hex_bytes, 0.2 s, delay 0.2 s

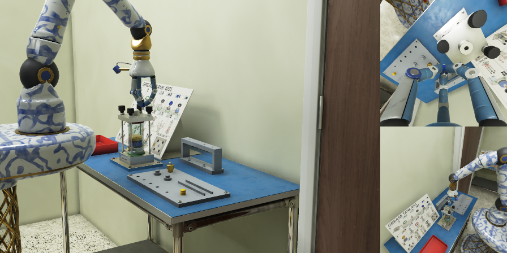R -168 242 1745, 0 100 -1, 59 1 81, 9, tips 0 -11 145, 11 7 145, -12 6 146. Base. Camera 472, 0 19 98, 100 0 0

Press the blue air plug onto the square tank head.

8B987A8197F97ED6C5CFB80080080080080080080E811806800800800
